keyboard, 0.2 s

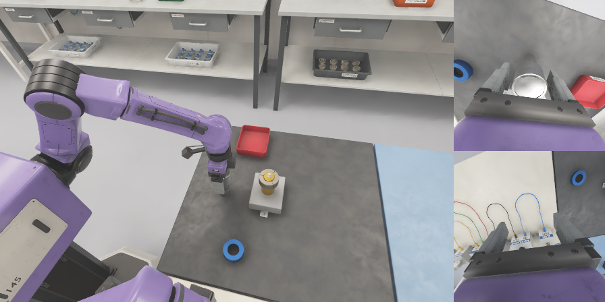R -79 449 23, 0 100 0, 33 0 94, 94. L -61 672 455, 0 100 0, 18 0 98, 78. Base. Camera 756, -5 76 64, 100 7 0

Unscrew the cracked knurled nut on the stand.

L> r13 e7
